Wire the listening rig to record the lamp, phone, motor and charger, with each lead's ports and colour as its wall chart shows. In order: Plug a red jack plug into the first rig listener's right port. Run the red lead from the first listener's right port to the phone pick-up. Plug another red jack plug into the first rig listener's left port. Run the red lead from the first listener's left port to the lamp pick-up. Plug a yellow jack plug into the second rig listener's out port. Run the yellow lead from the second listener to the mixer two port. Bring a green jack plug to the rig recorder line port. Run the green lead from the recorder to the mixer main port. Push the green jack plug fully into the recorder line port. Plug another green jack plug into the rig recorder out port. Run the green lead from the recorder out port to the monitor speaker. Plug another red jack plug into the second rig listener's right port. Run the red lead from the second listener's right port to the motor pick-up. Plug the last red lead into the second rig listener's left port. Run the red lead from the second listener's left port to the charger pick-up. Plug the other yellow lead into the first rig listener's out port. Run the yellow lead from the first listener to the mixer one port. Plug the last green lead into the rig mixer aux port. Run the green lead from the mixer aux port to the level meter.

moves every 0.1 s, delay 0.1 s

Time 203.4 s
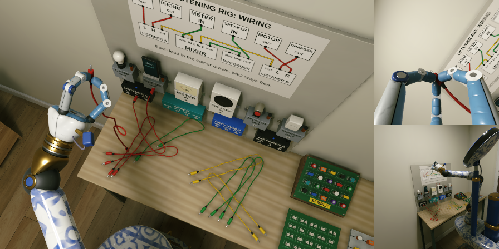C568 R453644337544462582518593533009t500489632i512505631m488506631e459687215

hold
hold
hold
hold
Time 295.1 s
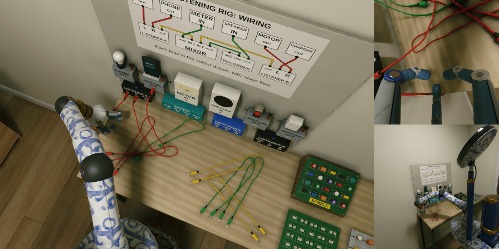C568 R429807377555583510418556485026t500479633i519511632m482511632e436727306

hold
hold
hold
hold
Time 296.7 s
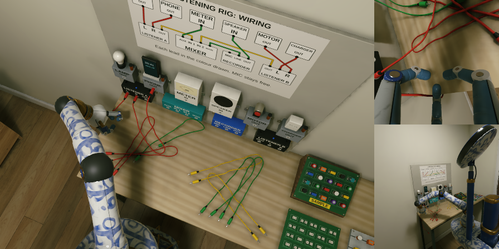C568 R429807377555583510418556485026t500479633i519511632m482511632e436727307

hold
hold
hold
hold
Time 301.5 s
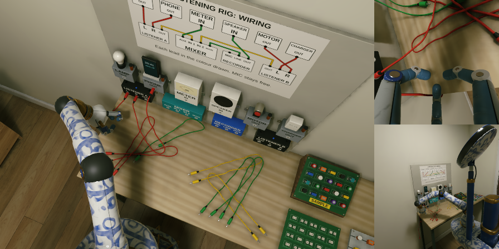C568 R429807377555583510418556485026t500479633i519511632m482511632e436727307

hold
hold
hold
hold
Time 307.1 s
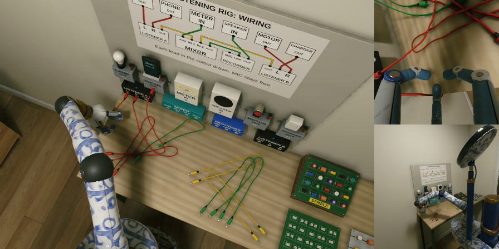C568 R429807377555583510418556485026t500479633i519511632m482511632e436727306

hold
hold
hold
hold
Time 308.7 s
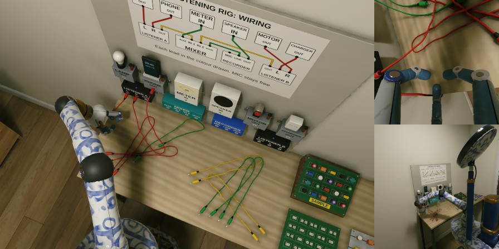C568 R429807377555583510418556485026t500479633i519511632m482511632e436727307

hold
hold
hold
hold
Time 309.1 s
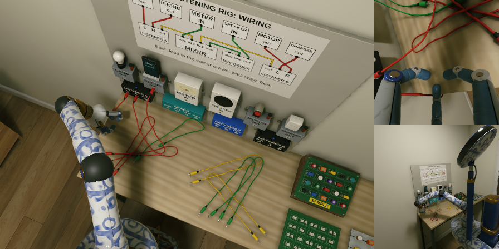C568 R429807377555583510418556485026t500479633i519511632m482511632e436727307

hold
hold
hold
hold
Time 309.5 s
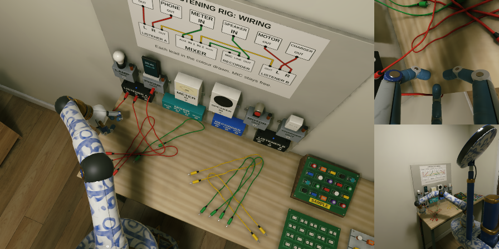C568 R429807377555583510418556485026t500479633i519511632m482511632e436727306

hold
hold
hold
hold
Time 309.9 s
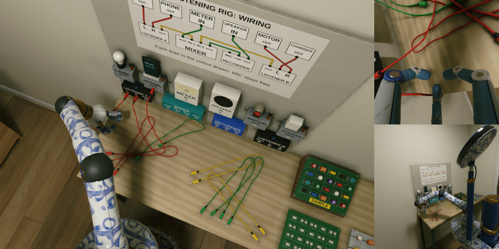C568 R429807377555583510418556485026t500479633i519511632m482511632e436727306

hold
hold
hold
hold
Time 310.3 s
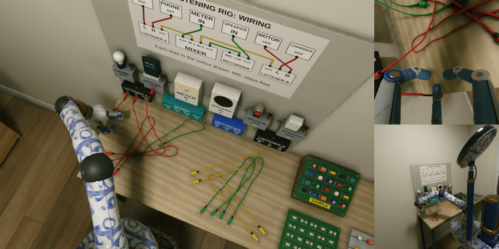C568 R429807377555583510418556485026t500479633i519511632m482511632e436727306

hold
hold
hold
hold
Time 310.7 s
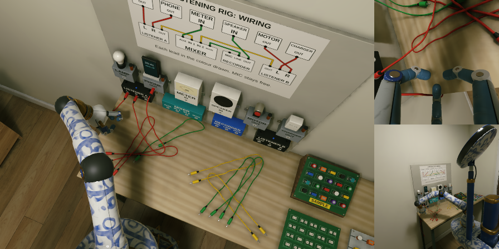C568 R429807377555583510418556485026t500479633i519511632m482511632e436727306

R502492503505493493500
R504485505510485487500
R503485503513481485500
R503488503513479484500
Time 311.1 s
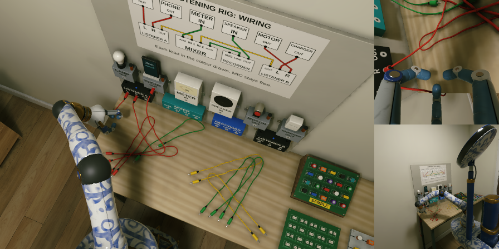C568 R431804379561576522426564481026t500479633i519511632m482511632e435723304

R503490503513479483500
R503491503514479483500
R503492503514479483500
R504492503514479483500e496495494
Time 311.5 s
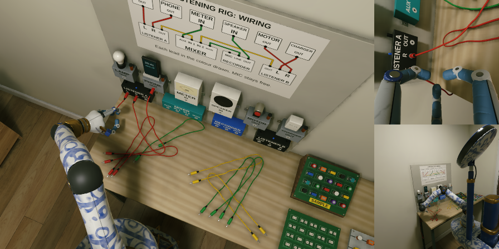C568 R433799382564553555452584476026t500479633i519511632m482511632e431715296

R505493504514479483500
R506493506514480484500
R506492509513480484500
R507493512512482486500
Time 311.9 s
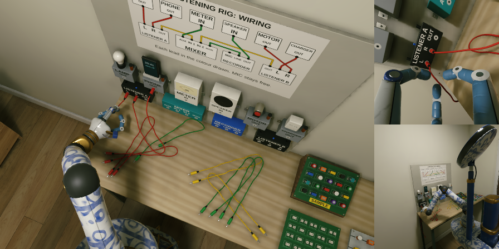C568 R434795384552523582482597484026t500479633i519511632m482511632e430714295

R508496514508489491500
R507498514
R504498509501499499500
hold
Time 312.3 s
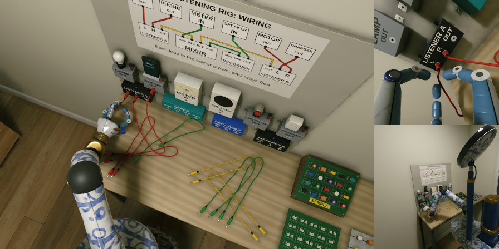C568 R437792391539507592498600493026t500479633i519511632m482511632e432716298

hold
hold
hold
hold
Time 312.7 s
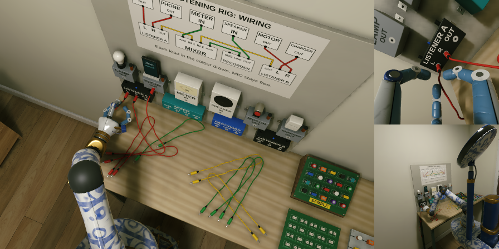C568 R437792391538507592498600493026t500479633i519511632m482511632e432717298

hold
hold
R504503508500500501500
R507505516
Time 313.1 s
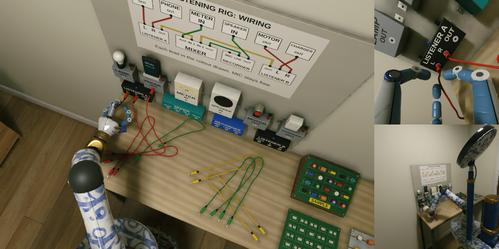C568 R437792391538507592498600493026t500479633i519511632m482511632e432717298

R508505519
R508504518t500502500i498499500m501499500
R507503515t500502499i497498499m502498499
R505501510t500507496i491495495m509495495
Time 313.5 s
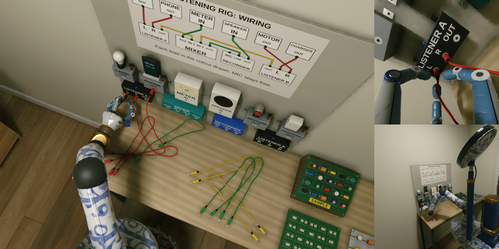C568 R441794399539507592497600493026t500479633i518511632m482511632e434721302

R503500506t500501500i499500500m501500500
R502499505t500506497i492495495m508496495
Rt500511494i486492490m514492490
Rt500513492i483490487m517490487
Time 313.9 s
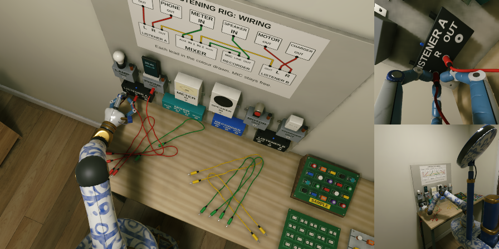C568 R442795402538507592497600493015t500484631i513508630m487508630e435722303

Rt500495504i506503505m495503505
Rt500494505i507504506m493503505
Ri506504506m494503505
Rt500505498i494497497m507496496
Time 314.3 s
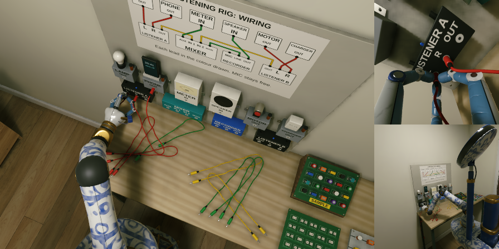C568 R442795403538507592497600493014t500485632i513507631m487508631e435722303

R500500500t500514491i482490487m518490487
Rt500503500i498499500m502499500
Rt500500501i500500501m501500500
Rt500506496i491495494m510494493
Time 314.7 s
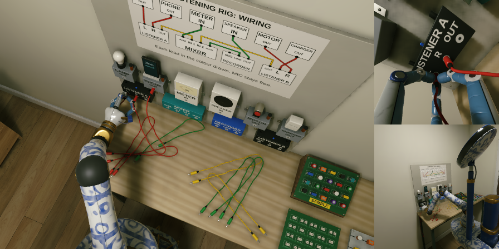C568 R442795403538507592497600493007t500488631i509505630m490506631e435722303

Rt500514490i482490484m519489484
Rt500516488i479488480m521487480
Ri480488481
Rm521487480
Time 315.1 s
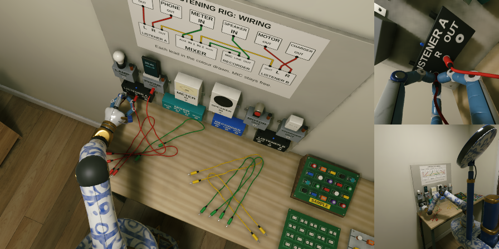C568 R442795403538507592497600493007t500489631i509505631m490506631e435722303

Rt500516488
Ri479488481
hold
hold
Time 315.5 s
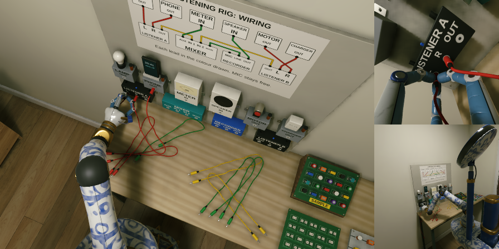C568 R442795403538507592497600493006t500489631i509505631m490506631e435722303

hold
hold
Rt500516489i480489482m521488481
Rt500512491i484491486m517490485
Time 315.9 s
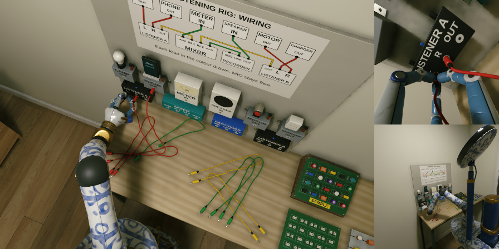C568 R442795403538507592497600493006t500489631i509505631m490506632e435722303

Rt500504497i494497495m507496494
Rt500496501i503502501m498501500
Rt500495501i505503501m496502501
Rt500494501i506504501m495503501
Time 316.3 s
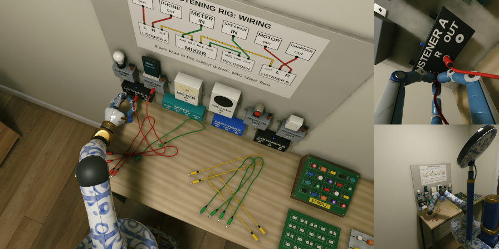C568 R442795403538507592497600493008t500488631i510505631m489506632e435722303

Rt500497501i505503501m496502501
Ri502501501m499501501
Rt500501500
R501500502i499499500m501499500
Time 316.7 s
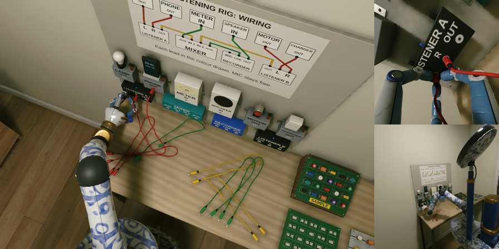C568 R442795403538507592497600493019t500483633i515509632m485509633e435722303

R502500504
R502500504
hold
hold
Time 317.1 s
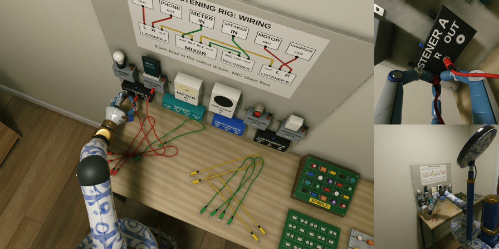C568 R443795404538507592497600493017t500484632i514508633m485508633e435723303

hold
Rt500505500i496497500m505497500
hold
Ri496498500m505497500
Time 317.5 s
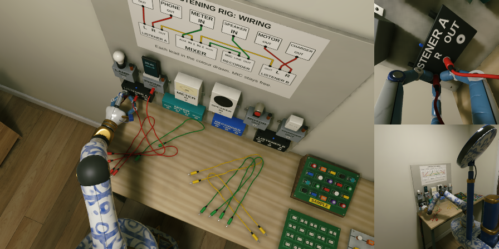C568 R443795404538507592497600493015t500485632i514508633m486508633e435723303

Rt500502499i496498498m505498497
Rt500508495i490495492m512493491
Rt500512491i485491487m517490485
Rt500511492i486492488m516491486
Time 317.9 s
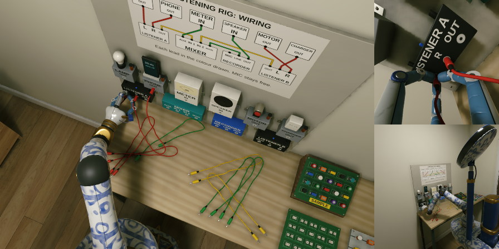C568 R443795404538507592497600493007t500488632i509505632m489506633e435723303

Rm516491487
Rt500512492i485492488m517490486
Rt500513491i485491487m518490485
Ri484491487
Rt500512491i485491487m517490485
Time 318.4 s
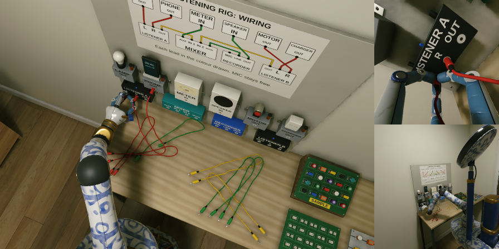C568 R443795404538507592497600493006t500489632i509505631m490506633e435723303

Rt500512492i486492488m517490486
R500500498t500511492i486492489m516491487
R499500497t500511493i487492490
R498500495i487493490m515491488
R497500492t500510493
R496499490t500510493i489494491m514492489
R496499489t500509494i490495492m512493491
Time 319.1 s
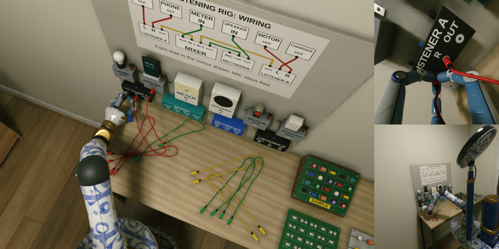C568 R442795403538507592497600493006t500488633i509505632m490506633e435722303

R496500490t500508495i491495493m511494492
R497499492t500505497i494497496m508495495
R497499493
Ri494497496
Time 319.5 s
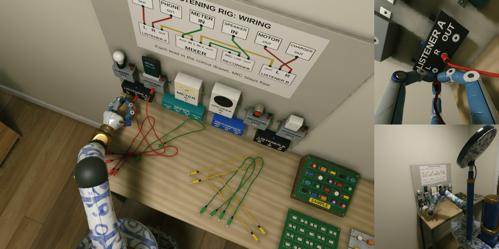C568 R441795398538507592497600493007t500489633i509505632m490506634e434721302

hold
hold
hold
hold
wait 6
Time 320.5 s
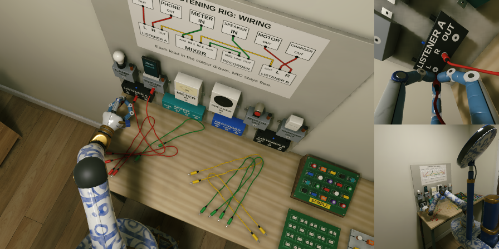C568 R440795398538507592497600493007t500488633i509505632m489506634e434720301

hold
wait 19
R495499493
R490497486
R488493483
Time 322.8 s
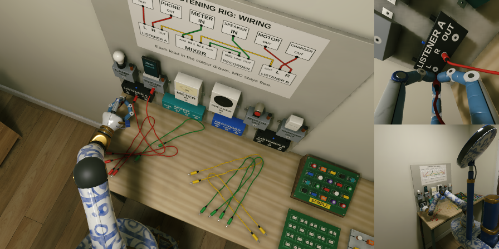C568 R439795397538507592497600493007t500488633i509505632m489506634e434720301

R488489482
R487481481501499500500e493483483
R488472481501498499500
R490463482501498498500m509495494
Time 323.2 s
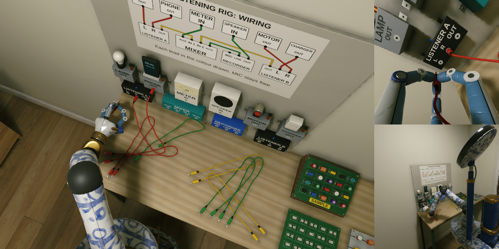C568 R434789389537507593497600494007t500488633i509505632m489506634e431714296

R492455484501498498500t500506496i493496495m509495493
R495448486500497497500m510494493
R497445488500496497500t500505497i494497496m508495494
R498443490501495497500
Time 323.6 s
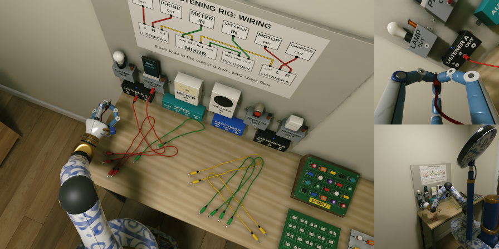C568 R430770382534505594501600494007t500489633i509505632m490506634e433701281

R498443492501495496500
R500442494501495496500i493496495m509493493
R501443495501495496500t500507496i491495494m511493492
R501441495501494496500t500507496i488493491m513493490
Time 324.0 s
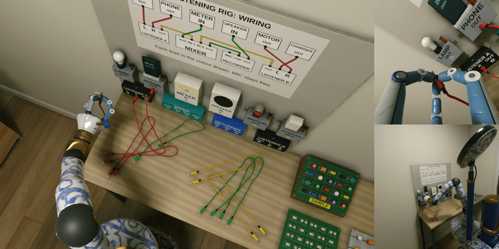C568 R429742378526502597507600496008t500489632i511506633m489506634e440690257

R502443496501494496500
R502443497501495496500t500505497i491496494m510496493
R502443497501495496500m510496494
R502442497501495497500
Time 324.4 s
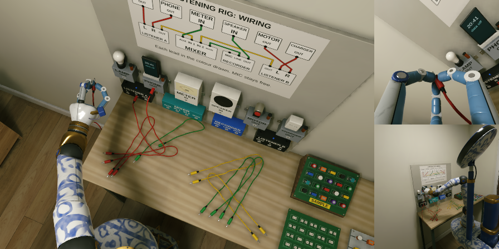C568 R429720377519500598513599498007t500489632i511505633m489506633e443687245

R502443497501495497500t500504498m509496494
R501448497501495497500
R502452497501496497500
R502458498501497498500m510497494
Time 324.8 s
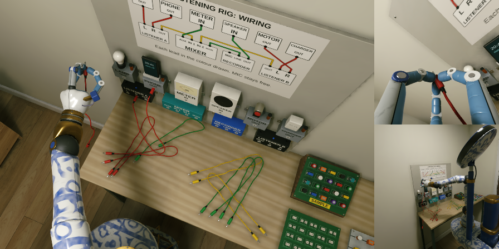C568 R430696376511498599518598500008t500489633i511505633m489506634e445686236

R501464499501498499500
R500470499501499499500
R500475499501499499500i491497494m509497495
R500479499
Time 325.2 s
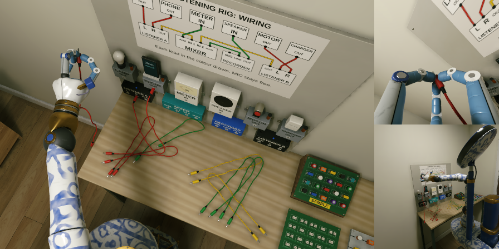C568 R430678375508497600520598502008t500489633i511505633m489506634e445686234

R501482499
R501484499
R501486499
R500492500
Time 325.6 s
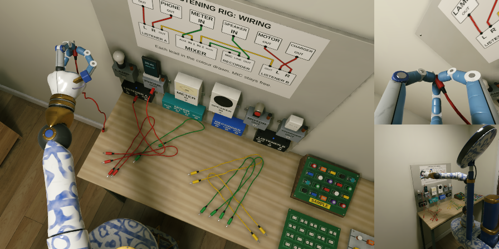C568 R430671375507496600520598502008t500489633i511506633m489506634e445686234

R500497500t500503498m509498495
hold
hold
hold
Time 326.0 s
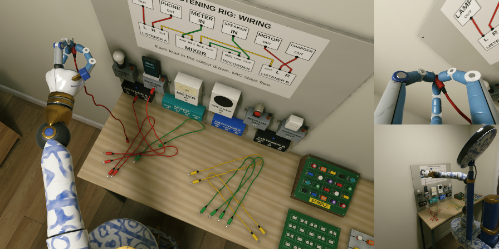C568 R430669375507496600520598502008t500489633i511506633m489507634e445686234

hold
hold
hold
hold
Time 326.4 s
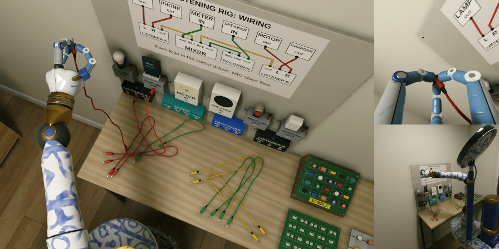C568 R430669375507496600520598502008t500489633i511506633m489507634e445686234

hold
Rt500503499i490496493
hold
hold
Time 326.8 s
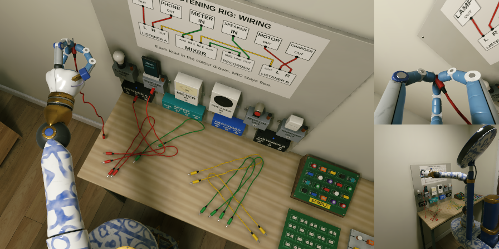C568 R430669375507496600520598502008t500489633i511506633m489507634e445686234

hold
hold
Rt500502499i491497494m508497495
hold
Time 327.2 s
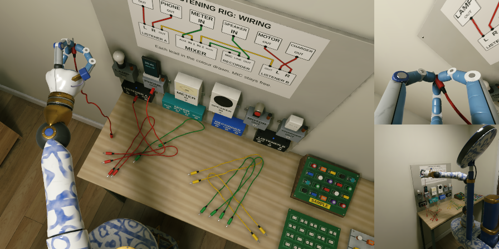C568 R430669375507496600520598502008t500489633i511506633m489507634e445686234

hold
hold
Ri492497495
hold
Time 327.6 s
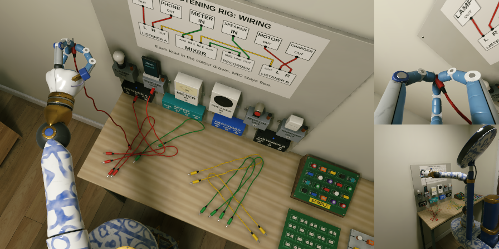C568 R430669375507496600520598502008t500489633i511506633m489507634e445686234

hold
hold
hold
hold
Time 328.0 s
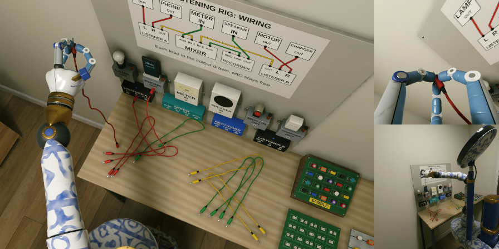C568 R430669375507496600520598502008t500489633i511506633m489507634e445686234

hold
hold
hold
Rm507497496
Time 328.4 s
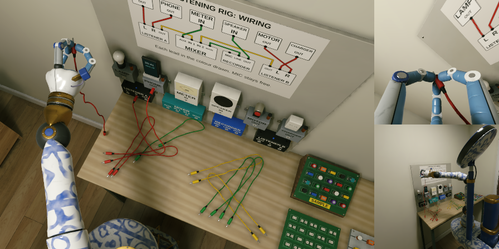C568 R430669375507496600520598502008t500489633i511506633m489507634e445686234

hold
hold
hold
hold
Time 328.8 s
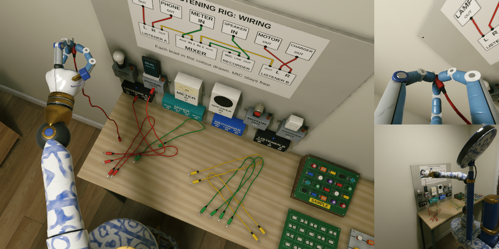C568 R430669375507496600520598502008t500489633i511506633m489507634e445686234

hold
hold
hold
hold
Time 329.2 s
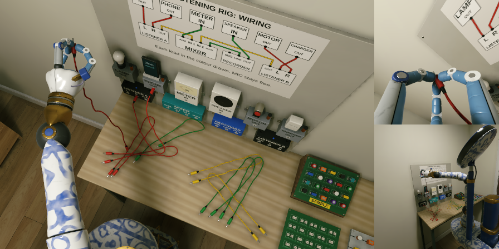C568 R430669375507496600520598502008t500489633i511506633m489507634e445686234

hold
hold
hold
hold
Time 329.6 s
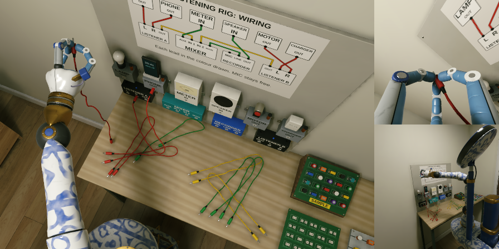C568 R430669375507496600520598502008t500489633i511506633m489507634e445686234

hold
hold
hold
hold
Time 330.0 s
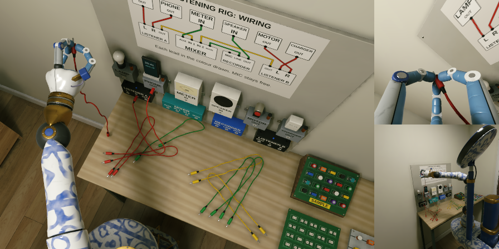C568 R430669375507496600520598502008t500489633i511506633m489507634e445686234

hold
hold
hold
hold
